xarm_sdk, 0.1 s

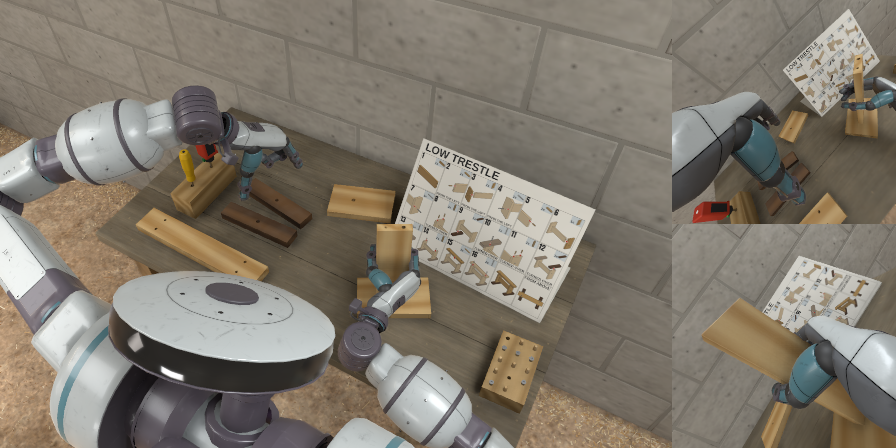R 663 56 152, 75 66 -1, 66 -75 0, 29, tips 22 27 152, 30 84 152, 6 69 152. L 590 307 330, 0 0 -100, -94 34 0, 85, tips 21 14 152, 22 -129 153, 8 -54 93. Base. Camera -73 -300 1222, 53 36 -77, 51 -86 -4
right.set_servo_cartesian([663.2, 56.2, 151.7, -167.2, -89.4, 28.4])
right.set_gripper_position(207)
right.move_thumb(22.1, 27.2, 151.6)
right.move_index(29.7, 84.3, 152.2)
right.move_middle(5.9, 68.9, 151.9)
left.set_servo_cartesian([589.9, 307.5, 329.5, -180.0, 0.1, -110.2])
left.set_gripper_position(607)
left.move_thumb(21.3, 13.7, 151.6)
left.move_index(21.6, -129.3, 152.8)
left.move_middle(8.0, -53.9, 93.5)
base.move(0.0, 0.0, 0.0)

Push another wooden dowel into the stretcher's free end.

right.set_servo_cartesian([663.4, 55.8, 151.7, -164.4, -89.4, 25.7])
right.set_gripper_position(56)
right.move_thumb(26.2, 71.4, 135.9)
right.move_index(29.7, 62.3, 145.6)
right.move_middle(7.0, 55.1, 145.2)
left.set_servo_cartesian([590.0, 305.9, 329.5, -180.0, 0.1, -110.2])
left.set_gripper_position(593)
left.move_thumb(21.3, 9.8, 152.5)
left.move_index(21.6, -128.4, 153.4)
left.move_middle(8.0, -53.9, 93.3)
base.move(0.1, 0.0, 0.0)
